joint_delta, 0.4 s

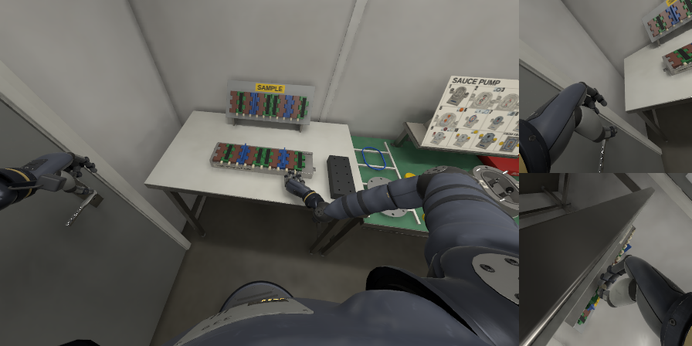R joints 58 50 -120 95 -61 -58 46, 559 -263 47, 93 -35 -8, 34 93 -17, 3, tips 16 37 124, 24 55 125, 6 56 125, -10 43 56, -22 42 51. L joints 79 94 -82 130 50 -48 52, 479 375 286, 26 0 -97, -97 0 -26, 29, tips 15 -17 125, 15 -77 125, 6 -44 74, -10 -40 66, -22 -39 60. Torso joints 820. Base. Head -11 52. Camera 124 -14 664, 60 -12 -79, -19 -98 0

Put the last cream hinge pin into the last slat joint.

R500500500500501501500510t500495500i500506500m500506500r500500500l500500500 L500500500500500500500499t500500500i500500500m500500500r500500500l500500500 B500500500
